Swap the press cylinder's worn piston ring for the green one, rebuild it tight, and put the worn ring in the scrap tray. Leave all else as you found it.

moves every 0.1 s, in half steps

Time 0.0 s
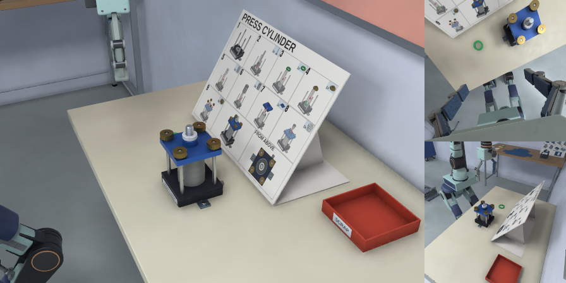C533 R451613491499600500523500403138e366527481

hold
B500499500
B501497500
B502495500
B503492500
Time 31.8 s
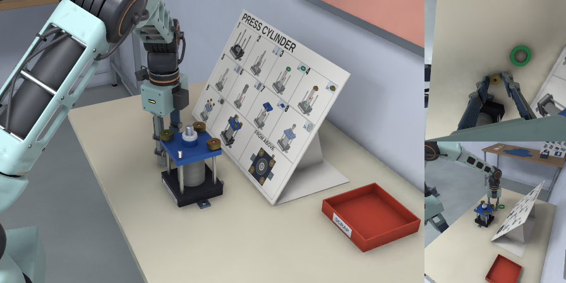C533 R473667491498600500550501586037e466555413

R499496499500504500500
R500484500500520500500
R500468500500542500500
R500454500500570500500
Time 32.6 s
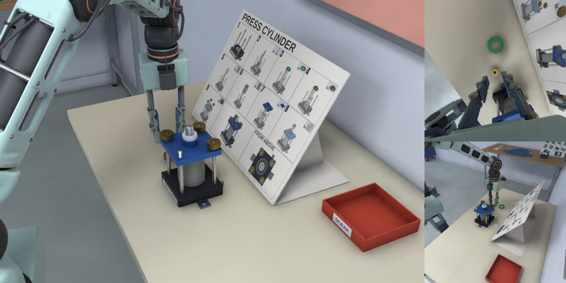C533 R473652490499600501599501516037e455546411

R508446494499600501500
R510448490499600501500
R513450490500598500500
R515450487499598499500
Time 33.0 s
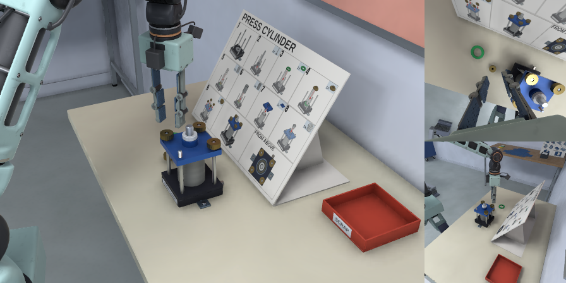C533 R476640488499600500583501444037e449542409

R518452484499598501500
R524456481499600501500
R528462477499600501500
R531466474500598500500
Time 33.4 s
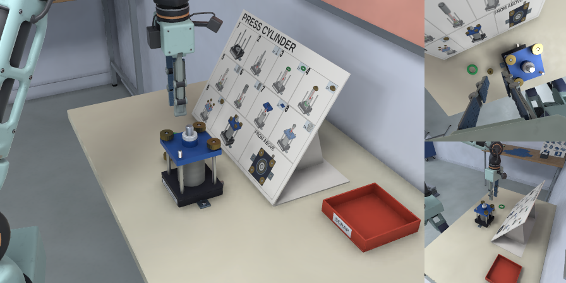C533 R481631484499600500522500402037e445539407

R535474470499600499500
R538488467497598500500
R539500468499600501500
R532518473500600500500
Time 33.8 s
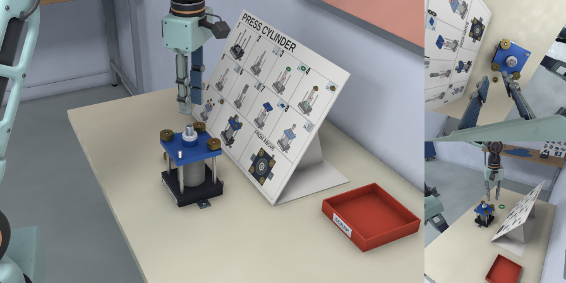C533 R489627478498600499448499414037e443538405

R521534481500598500500
R511542491499596499500
R504542499499590499500
R500532500500558500500
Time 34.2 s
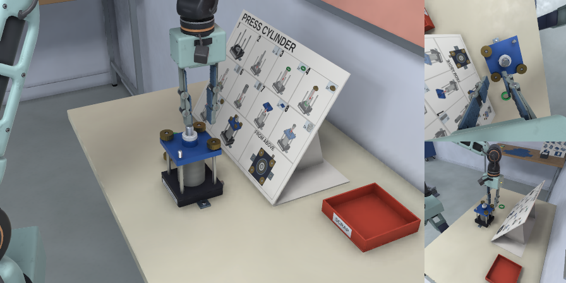C533 R492636475499600499405499470037e442539408

R499520499500520500500
R500510500
hold
R500500500500500500500
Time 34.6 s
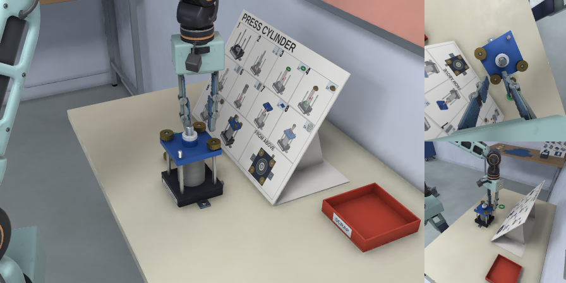C533 R492638475499600499402499479037e442539409

hold
R500500500500500500463
hold
hold
hold
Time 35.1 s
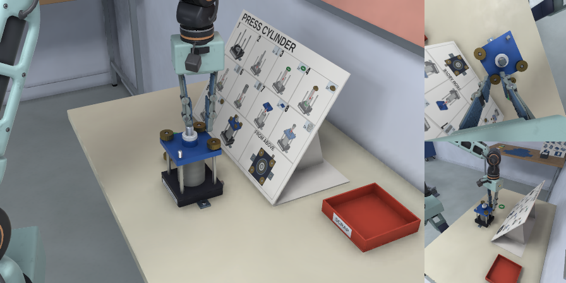C533 R492638475499600499402498479027e442539409

hold
hold
R500500500500492500500
R500500500500450500500
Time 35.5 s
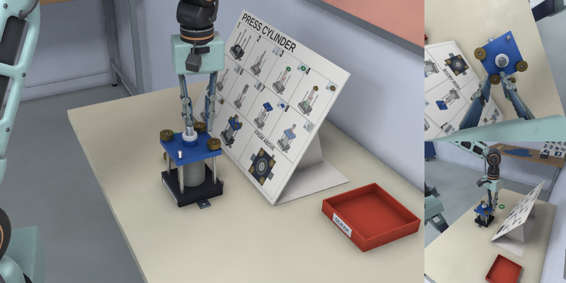C533 R492638475499600499403498477026e443539409

R500500500501406499500
R500500500501386499500
R500500500500384500500
R500500500500384500500
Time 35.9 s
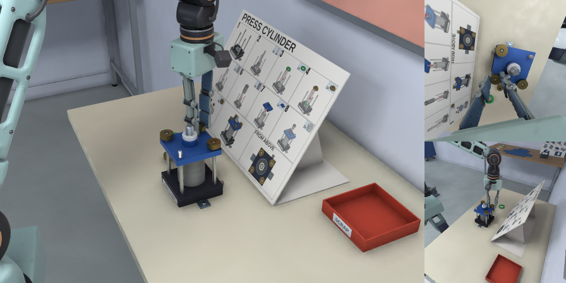C533 R492638475499600499439499421026e446539406

R500500500500382500500
R500500500500382500500
R500500500501382501500
R500500500501382501500e524504481
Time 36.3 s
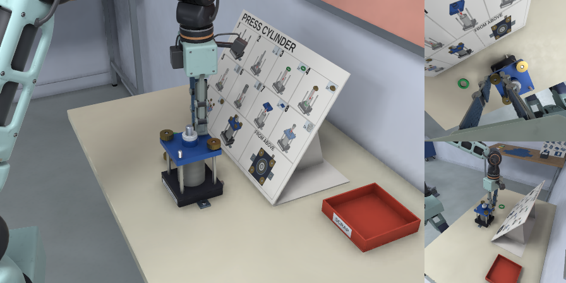C533 R492638475499600499534500406026e449540404

R500500500501382501500
R500500500501382501500
R499502499501382501500
R500502497501382501500
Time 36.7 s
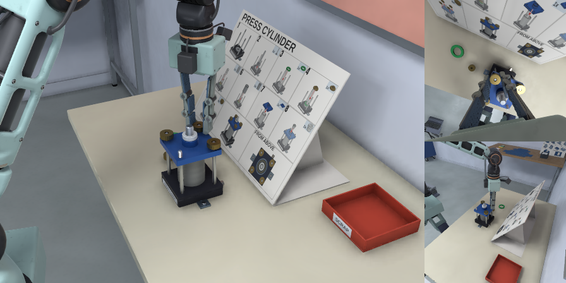C533 R492638475499600499595501468026e454541401

R501502499501382501500
R501502499500382500500
R501502499500382500500
R501502499500382500500
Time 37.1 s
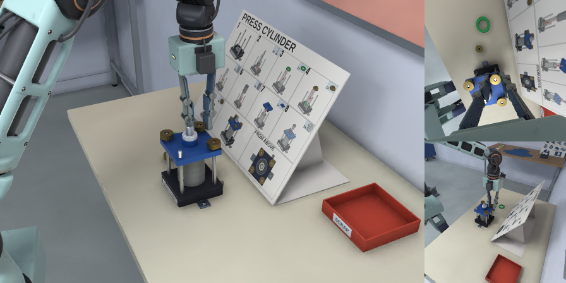C533 R491638475499600500585501553026e458542398

R501502499500382500500
R501502499500382500500
R501502499500382500500
R501502499500384500500e535516484
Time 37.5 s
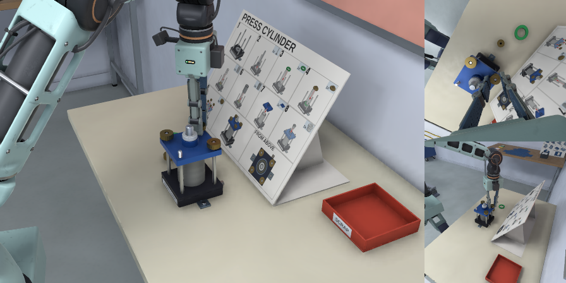C533 R491638475499600500522500598026e464544395

R500502500500392500510
R500502500501432501507
R500500500501476501500
R500500500
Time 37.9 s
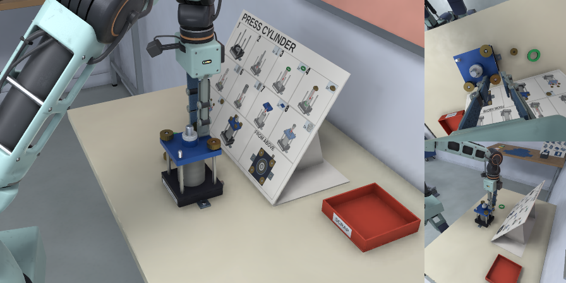C533 R492638475499600500459499591034e469546393

R500500500500510500500
R500500500500550500500
R500500500500594500500
R499500501499614501500
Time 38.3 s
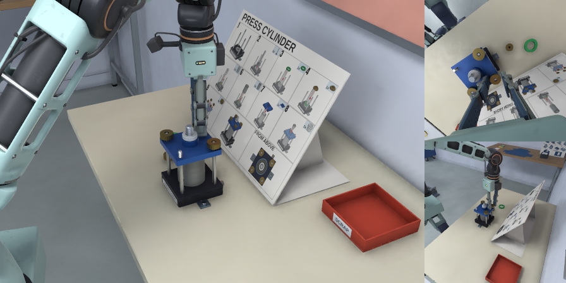C533 R492638475499600501495499600034e466545394

R500500500499618501500
R500500500499618499500
R500498500499620499500
R500500500500618500500
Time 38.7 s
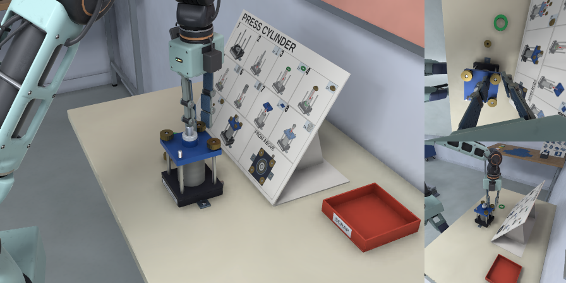C533 R491638475499600500575501566034e460542398

R500500500500616500500
R500500500500616500500
R500500500500618500500
R500500500499620501500
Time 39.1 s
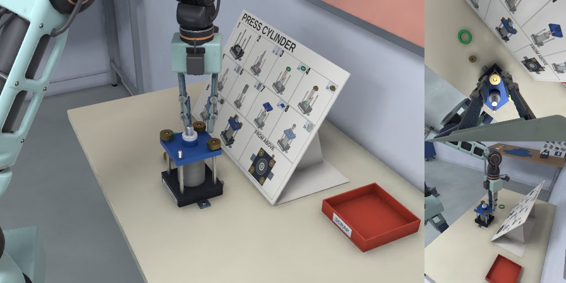C533 R492638475499600500600501495034e454540400

R500500500499618501500
R500500500500618500500
R500498500500616500500
R500498500500616500500
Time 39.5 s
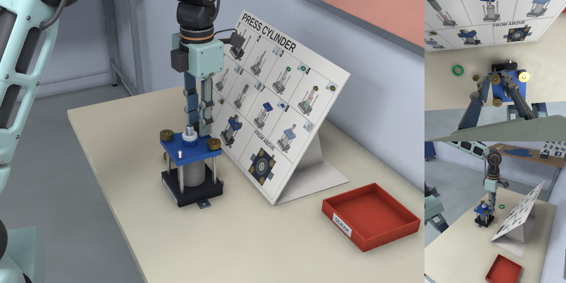C533 R492638475498600500549501413034e450540403

R500500500499618499500
R500500500499618499500
R500500500500618500500
R500500500500618500500
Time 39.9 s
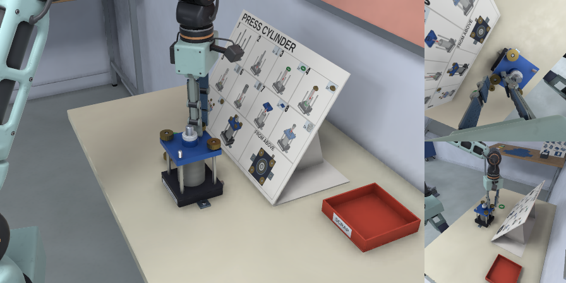C533 R492638475499600499462499407034e446539406

R500500500500616500500
R500500500500618500500
R500500500500610500466
R500500500500568500500
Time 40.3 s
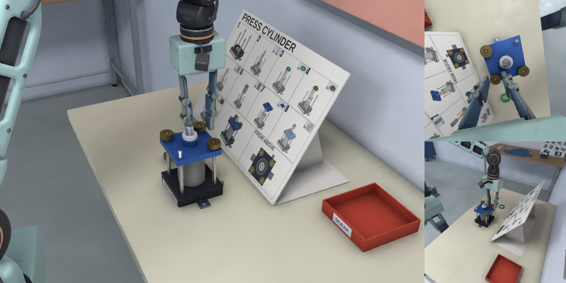C533 R492638475499600499408499460033e443539408

R500500500500524500500
hold
hold
hold
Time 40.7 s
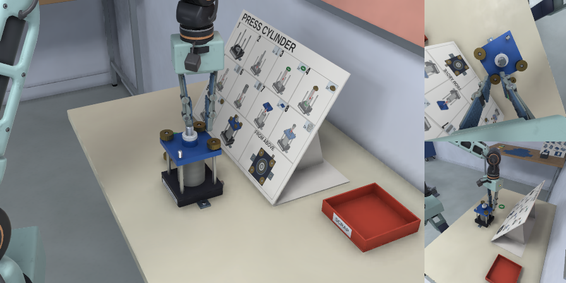C533 R492638475499600500402499480026e442539408

R500500500500490500500
R500500500500450500500
R500500500500406500500
R500500500500386500500
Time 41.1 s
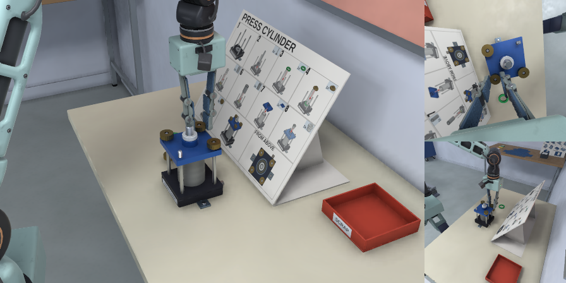C533 R492638475499600499416499445026e444539407

R500500500500384500500
R500500500500382500500
R500502500500380500500
R500502500501380501500
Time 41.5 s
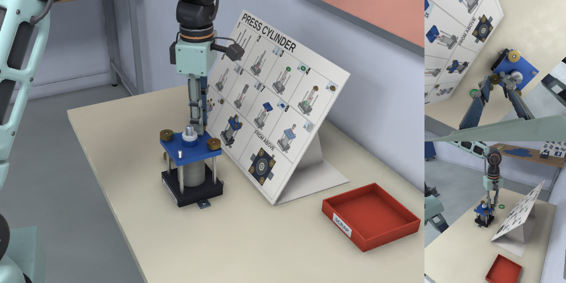C533 R492638475499600499490499400026e447539405

R500502500501384501500
R500502500501384501500
R500502500500382500500
R500502500500382500500
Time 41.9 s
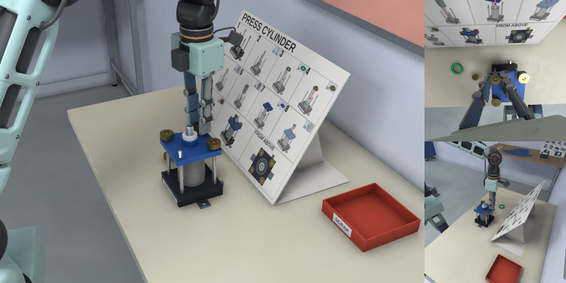C533 R492638475499600499571500430026e451540403

R500502500501382501500
R501502499501382501500e527506481
R501502499501382501500
R501502499501382501500
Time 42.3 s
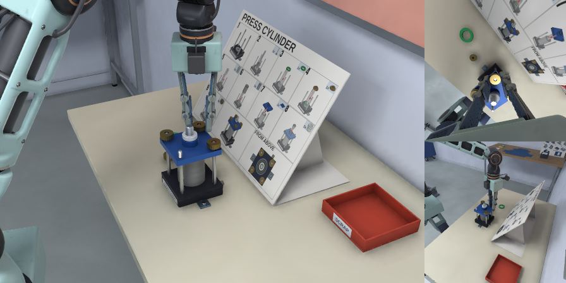C533 R491638475499600500599501511026e456541400

R500502500500382500500
R500502500500384500500
R500502500500382500500
R501502499501380501500
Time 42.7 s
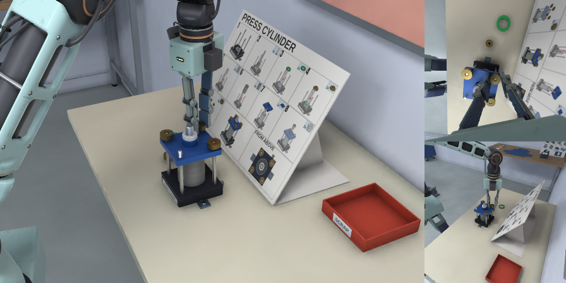C533 R491638475499600500553501585026e461543397

R500502500501384501500
R500502500500384500500
R500502500501388499500
R500502500501430501500
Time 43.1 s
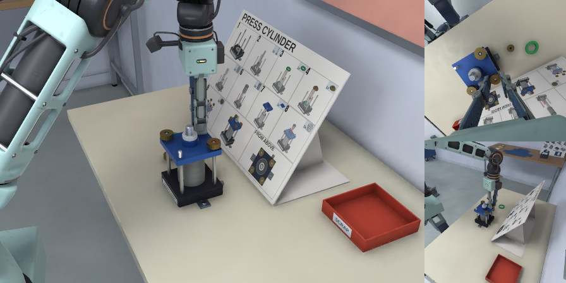C533 R491637475499600500469500595026e467545394

hold
hold
hold
R500502500501500501510
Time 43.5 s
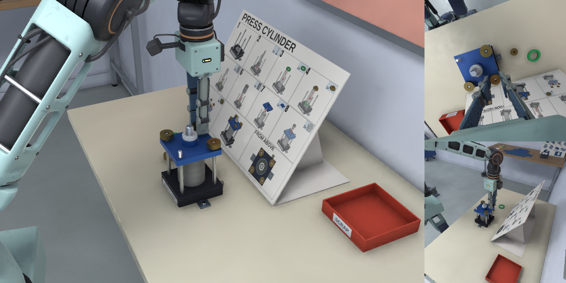C533 R491637475499600500460500591026e468546394

R500502500501500501507
hold
hold
R500500500500528500500
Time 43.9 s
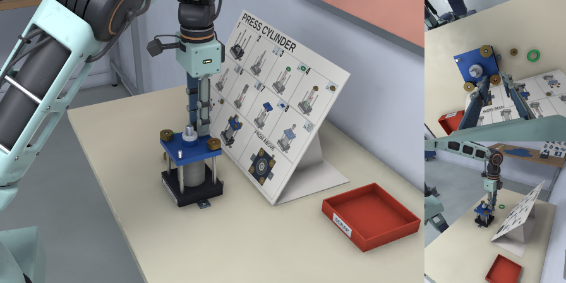C533 R491638475498600500462499592034e468546393

R500500500499574499500
R500500500499606499500
R499498501500616500500
R500500500500618500500
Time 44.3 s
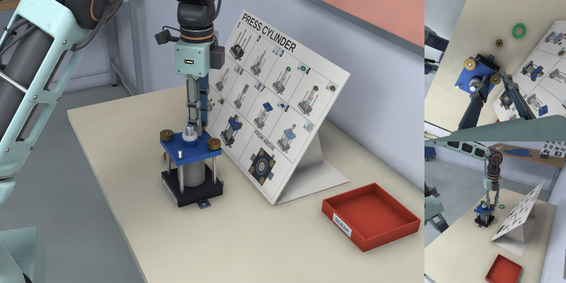C533 R491638475498600500539501592034e463543396

R500500500500616500500
R500500500500616500500
R500498500499618499500
R500500500497618500500
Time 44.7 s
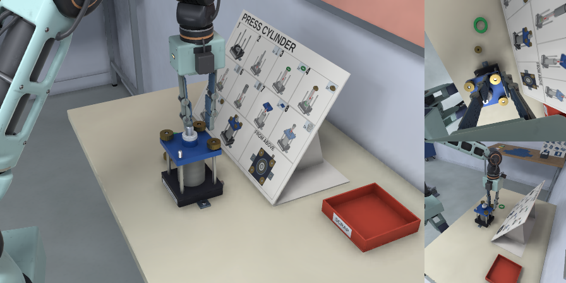C533 R491638475499600500596501527034e457541399

R500500500500618500500
R501500499500618500500
R500500500500618500500
R501500501500618500500
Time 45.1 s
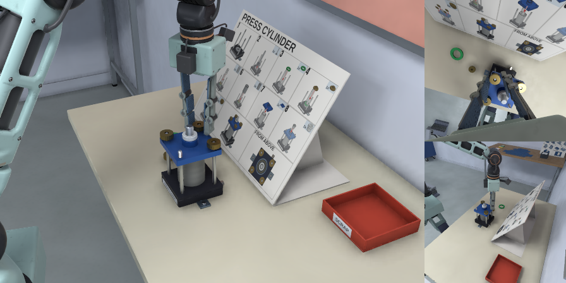C533 R492638475499600500581501442034e452540402

R500500500500616500500
R500500500500616500500
R500500500500616500500
R500500500500618500500
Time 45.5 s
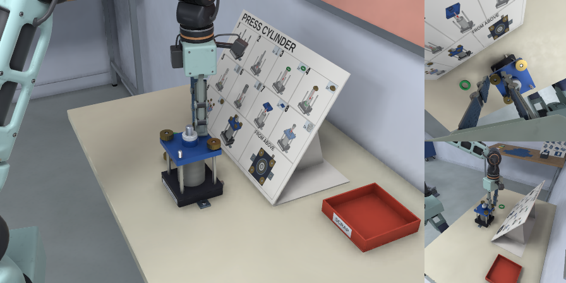C533 R492638475499600500507500400034e448539404

R499500499499618501500
R500500500499618501500
R500500500500616500500
R500500500500616500500
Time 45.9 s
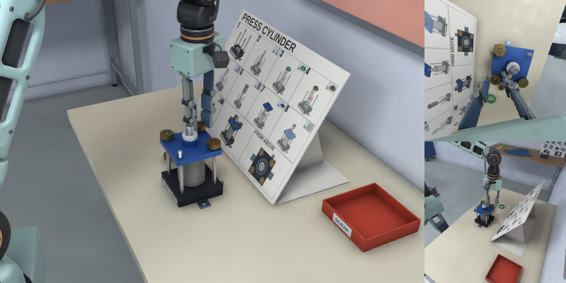C533 R492638475499600500426499433034e445539407

R500500500500618500500
R500500500499592499467
R499500501499542499500
R500500500500510500500
